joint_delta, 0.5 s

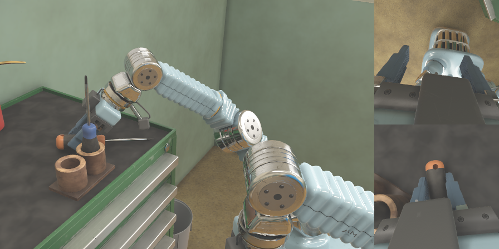R joints -4 34 36 32 -54 82 11, 679 -235 990, 69 -1 -73, -1 -100 0, 34. L joints -30 13 -8 59 -19 115 16, 425 202 957, 0 0 -100, 0 -100 0, 94. Torso joints 250. Camera 631 549 1476, -22 -83 -50, -97 23 4

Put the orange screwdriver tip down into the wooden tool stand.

R459361448709401385689466
